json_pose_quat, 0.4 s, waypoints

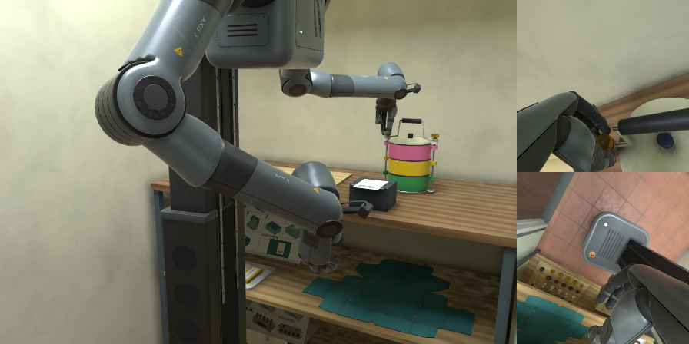R 190 -6 886, 14 92 -36, -29 -31 -91, 35, tips 17 21 124, 26 72 125, 6 73 124, -15 73 121. L 221 768 1044, -1 -1 -100, 22 -97 1, 20, tips 17 -28 124, 25 -65 124, 6 -62 125, -13 -40 67. Base. Camera 356 -883 1244, -35 91 -21, 93 36 -1
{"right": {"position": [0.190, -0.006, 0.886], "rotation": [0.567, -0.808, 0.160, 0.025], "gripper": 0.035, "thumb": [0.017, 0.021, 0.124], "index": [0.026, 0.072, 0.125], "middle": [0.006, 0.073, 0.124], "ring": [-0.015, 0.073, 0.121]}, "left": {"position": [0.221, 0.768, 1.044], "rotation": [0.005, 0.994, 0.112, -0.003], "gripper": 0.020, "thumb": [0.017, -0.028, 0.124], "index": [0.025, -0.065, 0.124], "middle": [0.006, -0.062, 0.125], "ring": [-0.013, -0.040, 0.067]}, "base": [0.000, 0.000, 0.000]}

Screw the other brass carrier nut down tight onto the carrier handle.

{"right": {"position": [0.190, -0.006, 0.887], "rotation": [0.567, -0.808, 0.160, 0.027]}, "left": {"position": [0.221, 0.767, 1.044], "rotation": [0.002, 1.000, 0.005, -0.002], "gripper": 0.001, "thumb": [0.019, -0.056, 0.113], "index": [0.024, -0.052, 0.120], "middle": [0.006, -0.051, 0.119], "ring": [-0.013, -0.041, 0.061]}, "base": [0.000, 0.000, -0.001]}
